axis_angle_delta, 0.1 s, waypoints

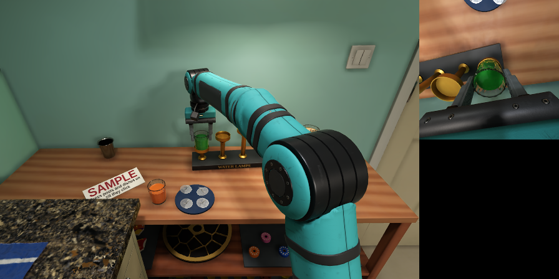R 843 223 129, 0 -1 -100, 2 100 -1, 58. Base. Camera 46 242 609, 85 -5 -53, -8 -100 -2

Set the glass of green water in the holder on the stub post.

position: 0.0 0.0 0.0; rotation: 0.14 0.52 -0.84 0.6; gripper: 5.4
base: 0.1 0.0 0.0
